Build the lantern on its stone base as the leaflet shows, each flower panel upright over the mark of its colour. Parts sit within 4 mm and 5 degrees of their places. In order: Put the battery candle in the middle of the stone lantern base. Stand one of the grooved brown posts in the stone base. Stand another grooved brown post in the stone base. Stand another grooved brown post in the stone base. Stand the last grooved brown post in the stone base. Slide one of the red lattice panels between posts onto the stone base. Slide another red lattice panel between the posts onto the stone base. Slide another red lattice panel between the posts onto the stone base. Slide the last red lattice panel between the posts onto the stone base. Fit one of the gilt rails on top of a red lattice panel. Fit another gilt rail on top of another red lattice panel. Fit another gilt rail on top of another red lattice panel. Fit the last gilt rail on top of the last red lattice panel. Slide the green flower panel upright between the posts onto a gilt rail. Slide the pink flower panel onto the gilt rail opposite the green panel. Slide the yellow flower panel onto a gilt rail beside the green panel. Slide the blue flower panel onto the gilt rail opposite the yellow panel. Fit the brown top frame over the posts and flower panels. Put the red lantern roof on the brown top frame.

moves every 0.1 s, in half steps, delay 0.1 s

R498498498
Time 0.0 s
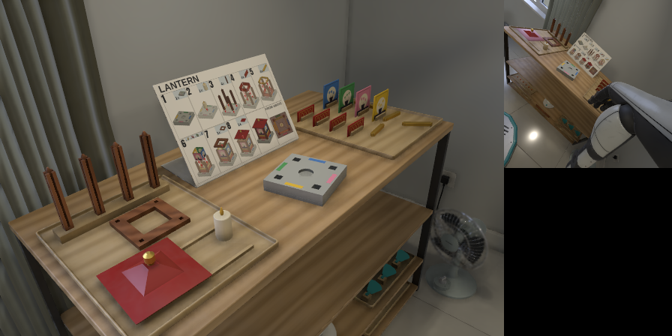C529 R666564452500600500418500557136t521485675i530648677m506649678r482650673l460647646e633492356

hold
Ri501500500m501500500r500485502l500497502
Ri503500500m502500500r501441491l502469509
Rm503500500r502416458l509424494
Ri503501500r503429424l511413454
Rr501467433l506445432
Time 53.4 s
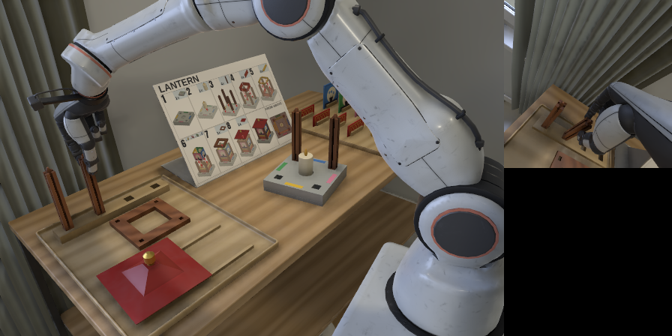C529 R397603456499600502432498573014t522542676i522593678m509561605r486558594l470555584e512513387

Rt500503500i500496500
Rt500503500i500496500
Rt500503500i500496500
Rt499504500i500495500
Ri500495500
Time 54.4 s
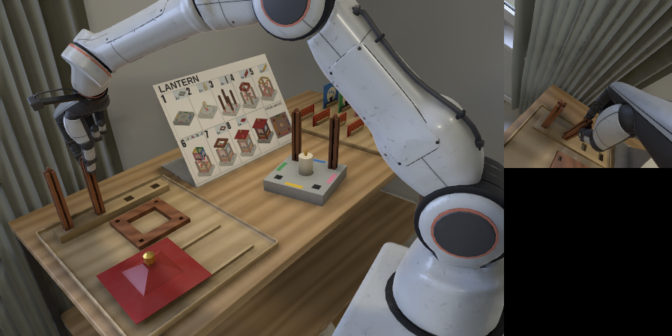C529 R397603456499600502432498573003t522549676i523584678m509562601r486558590l470556581e512513387

R502478500t502524492m500500496r500500496
R504464500m500500496r499500496l501501497
R504458500t503524492m500500496r499501496l500501497
R516460503m500500496r500501496l500501497
R536470503500498500500m500500496r500501496l500501497
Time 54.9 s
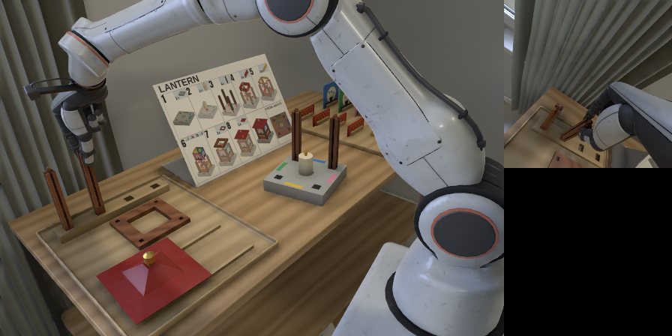C529 R397596456499600502432498573002t521549676i523584678m509562595r486558585l470557576e515511386

R559480507500496500500m500500496r500501496l500501497
R579484509500496500500
R595486509498496500500m500501497r499502498l500501498
R605486510498496500500
R612490512498494498500
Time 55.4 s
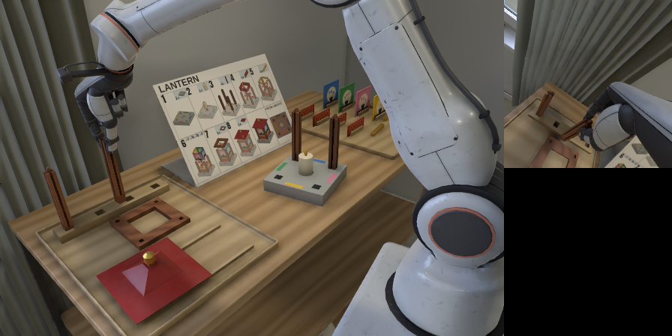C529 R417591457498600502429497571003t522549676i523584678m509563590r486560580l469559572e531500382

R614492512498494498500
R611492510500496498500
R614492512500496498500
R614494512498494498500
R612496512498494498500
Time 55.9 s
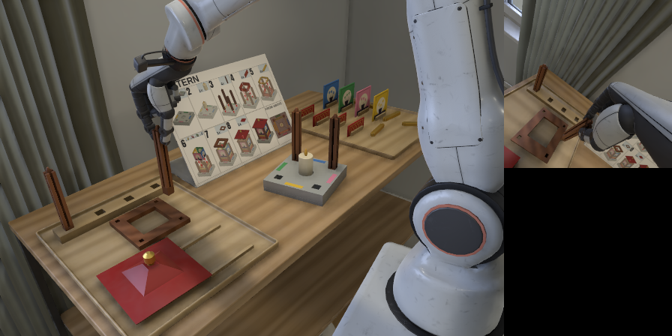C529 R444590460498600503426497568003t522549676i523584678m509563589r485560580l469559572e547494375

R611496510498494498500
R613498510498494496500
R614498512498494496500
R614498512500494498500t505524492i503478492m500501500r500501499
R614498512500494498500
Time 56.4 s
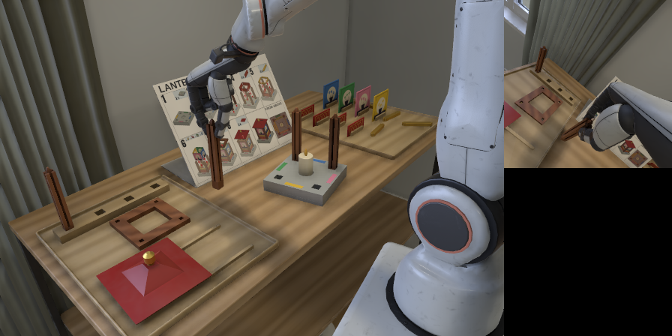C529 R477589463498600502422497563003t522549676i523584678m509563589r485560580l469559572e563491363

R612500512
R610502512498496496500
R614504512498494496500
R612504512498494498500
R608506512498494498500
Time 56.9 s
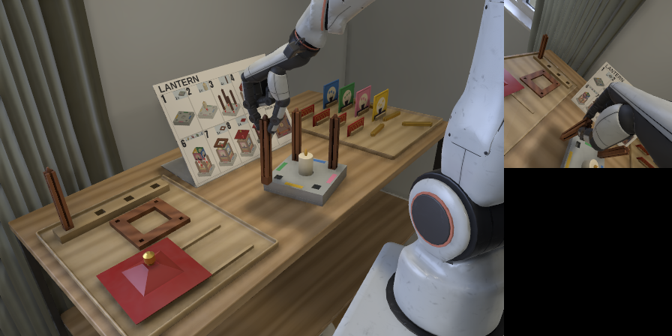C529 R505589465498600502420497559003t523550676i523584678m509564589r486561579l469559572e566491356

R597506511498494496500
R583508508498496496500
R565512508
R545514506498498496500
R524510504
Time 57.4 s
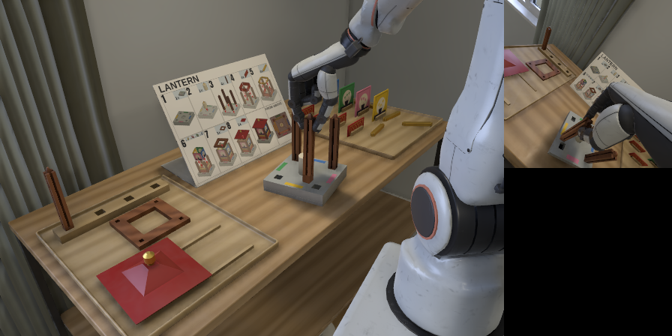C529 R530592467497600502417497556003t523550676i523584678m509564589r486561579l469559572e565491356

R510504501500498498500
hold
R500500498500500498500
hold
R500498500
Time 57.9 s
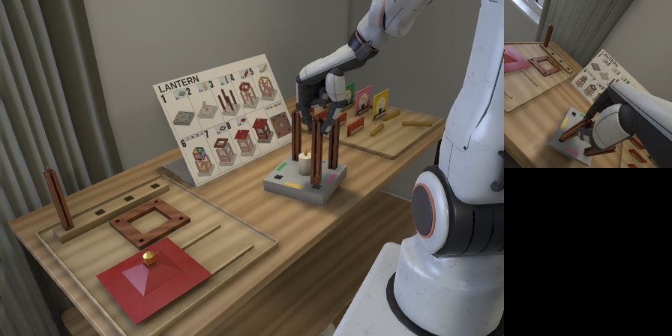C529 R533593467499600501417498555003t523550676i523584678m509564589r486561579l469559572e565491357

Rt502523492i503477491
hold
hold
hold
hold
R498500498
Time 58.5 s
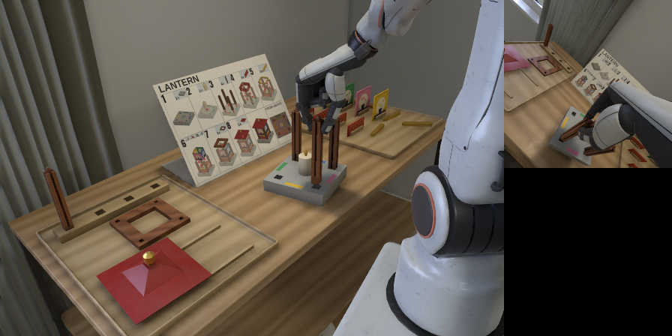C529 R533593467499600501417498555003t523550676i523584678m509564589r486561579l469559572e565491357

hold
hold
hold
R500500500
R500502500500498500500
R500502500500496500500
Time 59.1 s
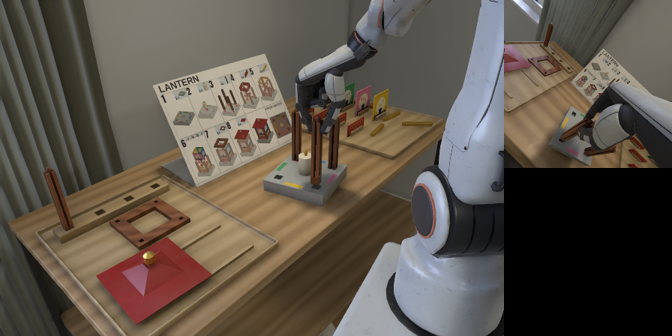C529 R532594467499600501416498555003t523550676i523584678m509564589r486561579l469559572e565491357

R500502500500496500500
R500504500500496500500
R500506502
R502508502500498500500
R502510500
